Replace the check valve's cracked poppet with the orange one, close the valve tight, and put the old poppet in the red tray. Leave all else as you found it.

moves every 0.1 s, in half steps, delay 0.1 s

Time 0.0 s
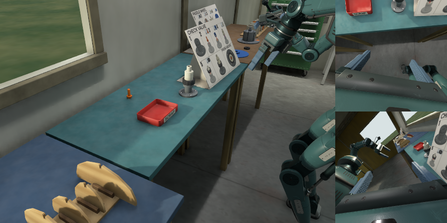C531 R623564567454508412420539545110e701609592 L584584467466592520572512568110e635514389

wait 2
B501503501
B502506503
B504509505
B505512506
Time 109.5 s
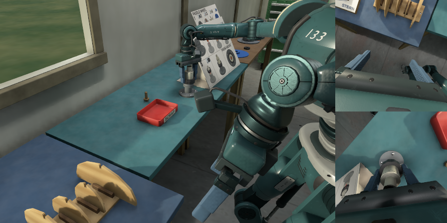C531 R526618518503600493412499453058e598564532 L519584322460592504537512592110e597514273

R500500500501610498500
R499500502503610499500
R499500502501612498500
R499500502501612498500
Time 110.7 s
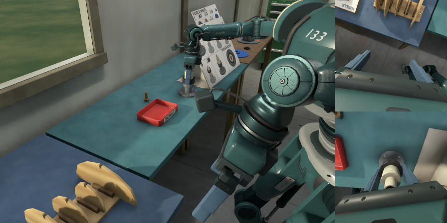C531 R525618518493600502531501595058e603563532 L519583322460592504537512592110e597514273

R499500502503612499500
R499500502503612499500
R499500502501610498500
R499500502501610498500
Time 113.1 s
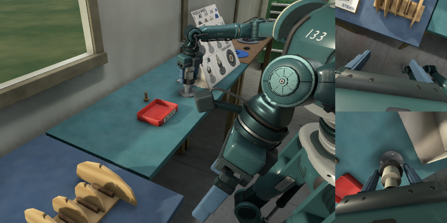C531 R525618519495600505574500567068e601565532 L519584322460592504537512592110e597514273

R499500497500388500500
R500500500500388500500
R500500500498390499500
R500500500498390499500
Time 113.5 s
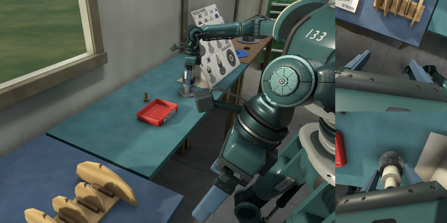C531 R525618518493600501504500600068e603563533 L519584322460592504537512592110e597514273

R498500499497390501500
R500500500499390502500
R500500500500388500500
R501500498500388500500
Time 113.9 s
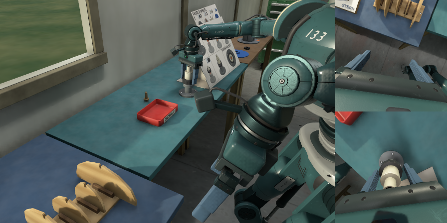C531 R525618518494600495432500573068e603562533 L519584322460592504537512592110e597514273

R501500498500390500500
R500500500500390500500
R500500500500388500500
R500500500498388499500
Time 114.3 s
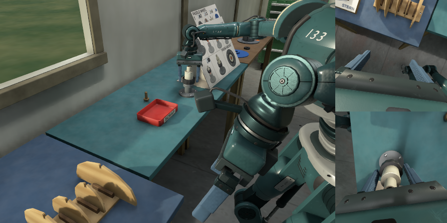C531 R525618518500600493400499493068e600564532 L519583322460592504537512592110e597514273

R502500501498390499500
R500500500500390500500
R500500500500390500500
R500500500500390500500
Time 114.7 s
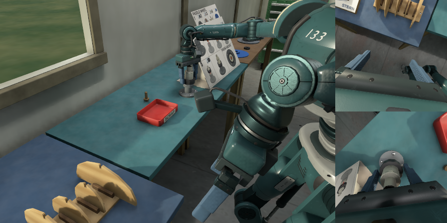C531 R525618518505600495428500431068e598564531 L519583322460592504537512592110e597514273

R501500503500394500500
R500500500500420500500
R500498500500450500480
R500500500500476500500
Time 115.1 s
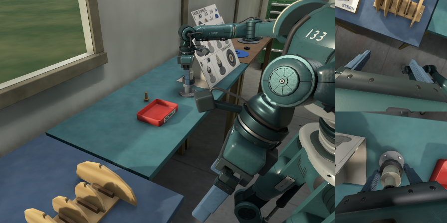C531 R525618518506600499484500401068e596565531 L519584322460592504537512592110e597514273

R500500500500490500500
hold
hold
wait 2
R500500500500544500500
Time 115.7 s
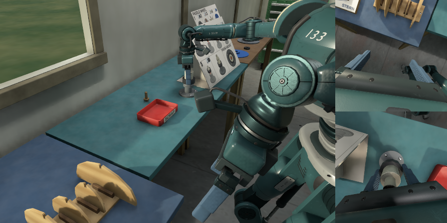C531 R525618518507600499492500400058e596565531 L519584322460592504537512592110e597514273

R500500500500588500500
R500500500500610500500
R500500500500610500500
R500500500501612498500
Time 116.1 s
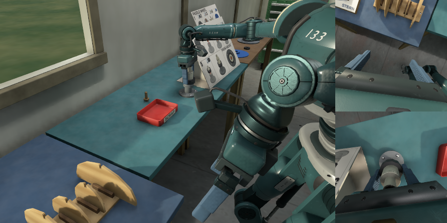C531 R525618518505600496446500416058e597565531 L519584322460592504537512592110e597514273

R500500500501612498500
R500500500503612499500
R500500500501610498500
R498500499501610498500
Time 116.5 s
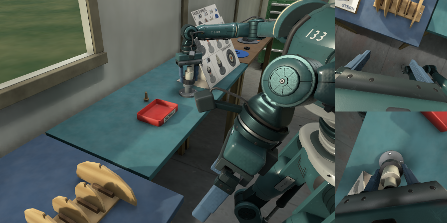C531 R525618518501600493402499480058e600564532 L519583322460592504537512592110e597514273

R498500499501610498500
R498500499500612500500
R498500499500612500500
R497500501500612500500
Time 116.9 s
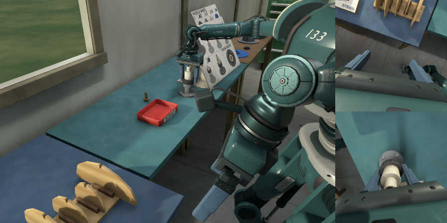C531 R525618518496600494417500556058e602563532 L519583322460592504537512592110e597514273

R497500501500610500500
R497500501500610500500
R497500501500612500500
R497500501501612498500
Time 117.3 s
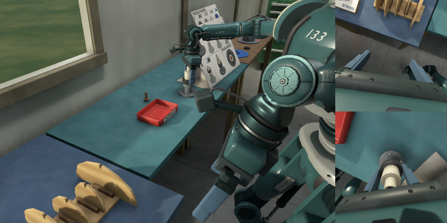C531 R525619518493600499491500600058e603563532 L519583322460592504537512592110e597514273

R497500501503612499500
R499500502502612501500e494504499
R499500502502612501500
R499500502503610499500
